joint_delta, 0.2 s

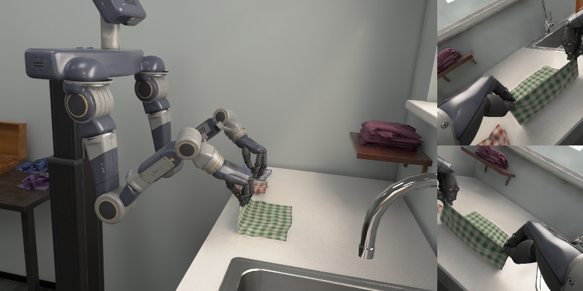R joints 5 19 -3 111 22 -83 -4, 513 -128 1015, 15 26 -95, 95 21 21, 0, tips 15 45 123, 22 51 126, 4 49 126, -13 47 122, -27 49 109. L joints -7 19 2 111 16 -81 -1, 514 91 1015, 16 -26 -95, -95 22 -22, 0, tips 12 -46 123, 21 -50 126, 5 -53 128, -13 -47 122, -28 -49 109. Torso joints 647. Base. Camera 688 -1157 1442, -23 94 -25, 97 25 5

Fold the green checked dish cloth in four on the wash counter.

R498579500417499446521501t506534479i496476488m501487492r500501500l500500500 L523584478409509444524500t508464478i497524487m500516491r500499500l500500500 B500500500
